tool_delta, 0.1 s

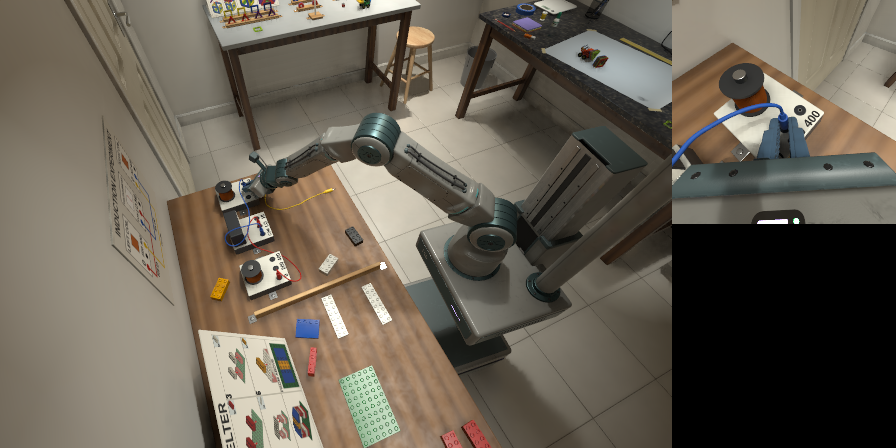R -310 902 795, -72 63 28, 37 0 93, 11. Base. Camera 957, 0 82 58, 100 0 0

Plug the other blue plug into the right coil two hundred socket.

R491500508500494501490 B500500500
